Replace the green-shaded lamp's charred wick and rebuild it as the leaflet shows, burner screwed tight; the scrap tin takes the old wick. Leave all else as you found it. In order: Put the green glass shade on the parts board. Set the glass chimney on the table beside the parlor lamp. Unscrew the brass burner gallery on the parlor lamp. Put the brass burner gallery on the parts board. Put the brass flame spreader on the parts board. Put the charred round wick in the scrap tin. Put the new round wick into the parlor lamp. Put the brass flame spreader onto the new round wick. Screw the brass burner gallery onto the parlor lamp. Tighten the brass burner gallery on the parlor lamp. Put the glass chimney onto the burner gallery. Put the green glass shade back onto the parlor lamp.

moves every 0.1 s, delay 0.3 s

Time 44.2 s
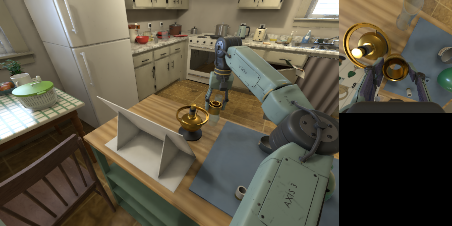C536 R554587387500600500598500480057e572553301 E529535

R527545488500507500500
R522547489500506500500
R516544492500504500500
R509538495500502500500
R503528498
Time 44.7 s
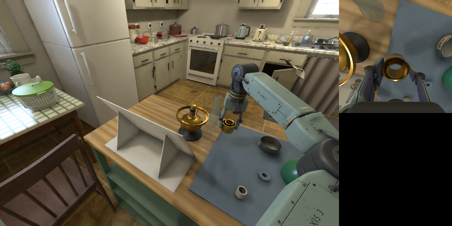C536 R570610380500600500594500467057e583564290 E529535

R501518499
R500508500
R500502500
hold
hold
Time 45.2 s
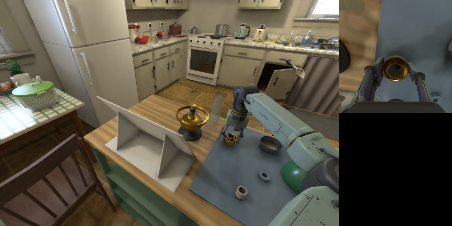C536 R573625378500600500593500464057e585571288 E529535

R500500500500500500515
hold
hold
hold
hold
hold
